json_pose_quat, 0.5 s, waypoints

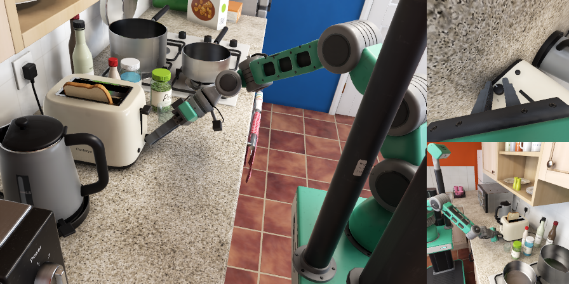R 245 593 35, -39 70 -60, -84 0 54, 23. Camera -588 345 661, 81 7 -58, 16 -98 10
{"arm": {"position": [0.245, 0.593, 0.035], "rotation": [0.073, -0.552, 0.702, 0.444], "gripper": 0.023}}

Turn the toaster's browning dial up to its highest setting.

{"arm": {"position": [0.248, 0.593, 0.035], "rotation": [-0.049, -0.462, 0.706, 0.534], "gripper": 0.038}}
